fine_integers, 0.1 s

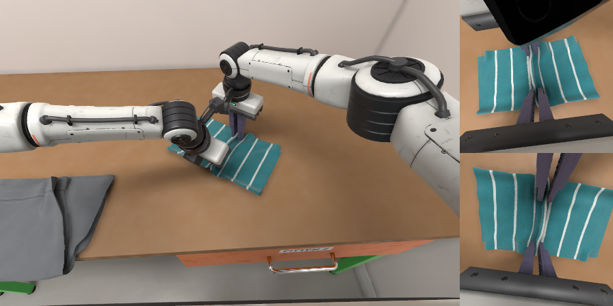R 605 -36 818, 8 -4 -100, 52 85 0, 11. L 499 32 820, 33 -20 -92, -52 -85 0, 10. Base. Head -1 53. Camera 144 -1 1323, 61 -1 -80, -2 -100 0
60517,-3563,81845,8296,29404,-306,1076,49932,3167,81958,28742,-8103,5724,996,0,0,0,-191,9199

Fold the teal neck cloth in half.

60527,-3587,81844,8308,29399,-312,2475,49851,3159,81949,28747,-8104,5716,2496,-1,2,3,-192,9195
